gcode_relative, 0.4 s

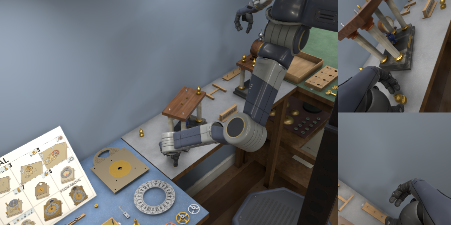R 444 -281 1133, 0 -1 -100, 98 -18 0, 28, tips 15 25 125, 24 68 125, 6 68 125, -10 40 66, -21 39 59. L 396 363 854, 0 0 -100, -68 73 0, 27, tips 15 -26 125, 24 -68 126, 6 -68 125, -10 -40 66, -21 -39 59. Base. Camera -210 1108 1889, 49 -60 -63, -80 -59 -7

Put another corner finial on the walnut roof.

T1 G91 G1 X0.0 Y0.0 Z0.0 A0.0 B0.0 C0.0 S27.7
T2 G91 G1 X0.0 Y0.0 Z-1.9 A0.0 B0.0 C0.0 S20.6
T2 M100 (thumb) 0.0 -4.5 0.4
T2 M100 (index) 0.0 5.2 0.5
T2 M100 (middle) 0.0 5.1 0.0
